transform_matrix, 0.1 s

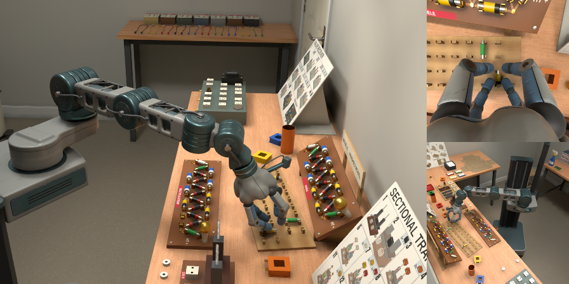R 342 -605 55, 32 -32 -89, -95 -6 -32, 30, tips 0 -24 158, 25 0 158, 0 25 158, -24 0 158. Base. Camera -587 -1161 794, 70 57 -44, 64 -77 1
matrix: -0.044 -0.946 0.321 0.342 -0.946 -0.064 -0.318 -0.605 0.322 -0.317 -0.892 0.055; gripper: 0.030; thumb: 0.000 -0.024 0.158; index: 0.025 0.000 0.158; middle: 0.000 0.025 0.158; ring: -0.024 0.000 0.158
base: 0.000 0.000 0.000

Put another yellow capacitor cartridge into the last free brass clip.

matrix: -0.045 -0.946 0.321 0.342 -0.946 -0.063 -0.319 -0.606 0.322 -0.318 -0.892 0.048; middle: 0.000 0.024 0.158
